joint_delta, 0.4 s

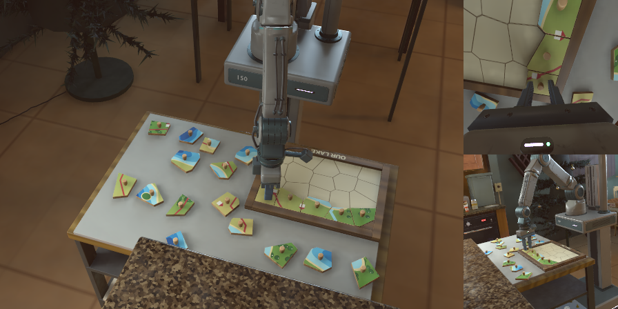R joints -12 44 3 108 -5 28 -88, 533 121 826, 0 -1 -100, 96 30 0, 30. Torso joints 543. Base. Camera 1380 305 1864, -66 -22 -72, -32 95 0

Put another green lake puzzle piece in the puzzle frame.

R477494477439547568541500 T499 B500500500
